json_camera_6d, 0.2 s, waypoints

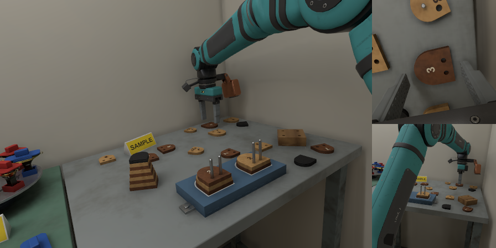R 93 -23 868, 11 95 28, -55 -18 82, 70. Camera 263, -11 -95 -28
{"arm": {"position": [0.093, -0.023, 0.868], "rotation": [-0.831, 0.246, -0.500, -0.546, -0.179, 0.819], "gripper": 0.070}}

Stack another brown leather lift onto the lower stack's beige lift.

{"arm": {"position": [0.096, -0.002, 0.874], "rotation": [-0.827, 0.244, -0.506, -0.550, -0.170, 0.818], "gripper": 0.070}}
